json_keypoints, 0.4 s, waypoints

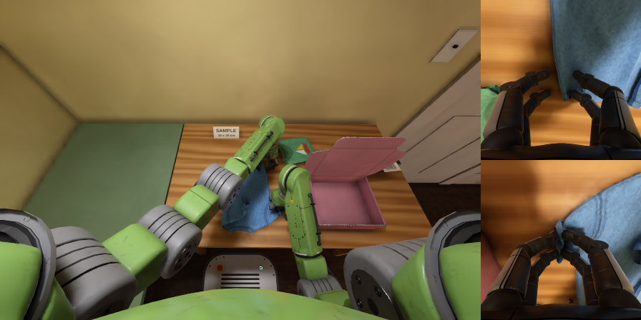R 347 -161 16, 0 0 -100, 0 100 0, 0, tips 18 -7 147, 18 8 146, -18 5 147, -18 -9 147. L 545 -113 17, -3 0 -100, 0 100 0, 34, tips 19 25 146, 18 -25 147, -18 -25 147, -18 25 146. Base. Head 0 57. Camera 102 -1 753, 54 0 -84, 0 -100 0
{"right": {"points": [346.2, -161.6, 136.0, 346.6, -171.1, 15.9, 346.6, -151.1, 16.0], "thumb": [17.7, -6.6, 147.1], "index": [18.4, 8.2, 146.2], "middle": [-18.4, 5.3, 146.7], "ring": [-18.4, -9.4, 147.4]}, "left": {"points": [549.2, -113.5, 136.6, 545.0, -86.6, 16.7, 545.1, -140.2, 16.6], "thumb": [18.8, 25.1, 146.3], "index": [18.4, -24.5, 146.6], "middle": [-18.4, -24.6, 146.8], "ring": [-18.4, 24.5, 146.4]}, "base": [0.0, 0.0, 0.000], "head": [0.000, 0.998]}

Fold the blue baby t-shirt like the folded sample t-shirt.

{"right": {"points": [346.2, -161.7, 134.3, 346.3, -171.3, 14.3, 346.3, -151.3, 14.3], "thumb": [18.0, 23.7, 127.5], "index": [18.4, -31.3, 118.6], "middle": [-18.4, -34.4, 117.1], "ring": [-18.4, 31.6, 117.6]}, "left": {"points": [549.0, -111.3, 134.4, 544.8, -87.1, 14.5, 545.0, -135.3, 14.5], "thumb": [18.8, 21.1, 146.3], "index": [18.4, -19.5, 146.5], "middle": [-18.4, -19.6, 146.8], "ring": [-18.4, 20.5, 146.3]}, "head": [0.002, 0.998]}
